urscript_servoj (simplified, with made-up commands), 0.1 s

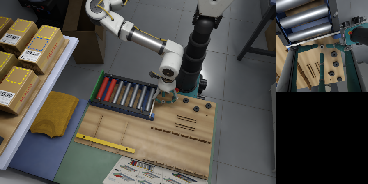R joints 73 46 -105 126 63 -76 -49, 426 -128 831, 0 0 -100, -69 72 0, 33, tips 0 -23 200, 20 11 199, -20 11 199. Torso joints 430. Base. Camera 921 -117 1765, -47 -14 -87, -26 96 -2
servoj([1.2675, 0.8002, -1.8241, 2.1944, 1.0955, -1.3281, -0.8501])
rq_move(206)
set_thumb([0.000, -0.023, 0.200])
set_index([0.020, 0.011, 0.199])
set_middle([-0.020, 0.011, 0.199])
set_torso([0.430])
set_base([0.000, 0.000, 0.0000])

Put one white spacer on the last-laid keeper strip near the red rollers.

servoj([1.2610, 0.7983, -1.8276, 2.1879, 1.0879, -1.3220, -0.8517])
set_index([0.020, 0.012, 0.200])
set_middle([-0.021, 0.011, 0.199])
